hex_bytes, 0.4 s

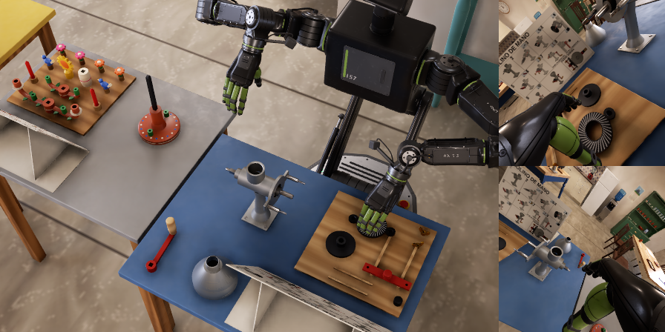R -47 1330 1255, 0 100 0, -49 0 -87, 96, tips 15 -12 123, 21 106 124, 4 106 125, -13 107 122, -28 104 102. L 308 1599 1032, 0 100 0, 68 0 73, 96, tips 15 13 123, 21 -106 124, 4 -106 125, -13 -107 122, -28 -103 103. Base. Camera 2475, -3 80 60, 100 3 0

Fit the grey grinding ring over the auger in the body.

7FF8058028008008000008008008008008008008008008008008008008008008007EE814812800800800017800800800800800800800800800800800800800800800800800800
